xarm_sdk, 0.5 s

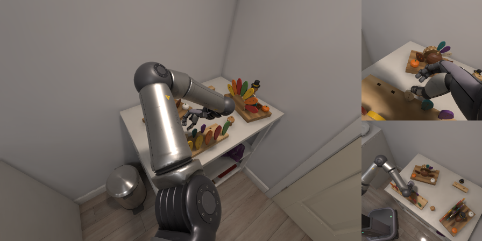R 134 -517 980, 39 35 -85, 67 -74 0, 18, tips 12 24 105, 20 55 105, 6 55 105, -9 34 55. Base. Head -78 45. Camera 68 -81 1455, 15 -69 -71, -98 -21 0
arm.set_servo_cartesian([134.0, -516.6, 979.7, 179.9, -31.6, 42.3])
arm.set_gripper_position(190)
arm.move_thumb(12.4, 24.2, 104.7)
arm.move_index(20.3, 54.8, 105.3)
arm.move_middle(5.8, 54.8, 105.2)
arm.move_ring(-8.7, 34.1, 55.0)
base.move(0.0, 0.0, 0.0)
head.move(-77.8, 45.0)

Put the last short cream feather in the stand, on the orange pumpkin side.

arm.set_servo_cartesian([137.9, -506.9, 959.4, 180.2, -30.0, 44.0])
arm.set_gripper_position(193)
arm.move_thumb(12.5, 23.6, 104.7)
arm.move_middle(5.8, 54.9, 105.2)
arm.move_ring(-8.6, 34.1, 55.1)
